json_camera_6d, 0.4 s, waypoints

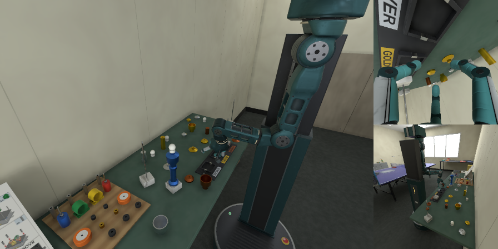R 137 145 1031, -30 37 88, -72 -69 4, 70, tips 0 -43 152, 37 22 153, -37 21 153. Base. Camera 697, 1 -88 -47
{"arm": {"position": [0.137, 0.145, 1.031], "rotation": [-0.623, 0.625, -0.471, -0.724, -0.688, 0.044], "gripper": 0.070, "thumb": [0.000, -0.043, 0.152], "index": [0.037, 0.022, 0.153], "middle": [-0.037, 0.021, 0.153]}, "base": [0.000, 0.000, 0.000]}

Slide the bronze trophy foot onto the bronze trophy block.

{"arm": {"position": [0.119, 0.158, 1.017], "rotation": [-0.232, 0.779, -0.583, -0.865, -0.439, -0.242], "gripper": 0.070, "thumb": [0.000, -0.043, 0.152], "index": [0.038, 0.022, 0.153], "middle": [-0.037, 0.022, 0.153]}, "base": [0.000, 0.000, 0.000]}
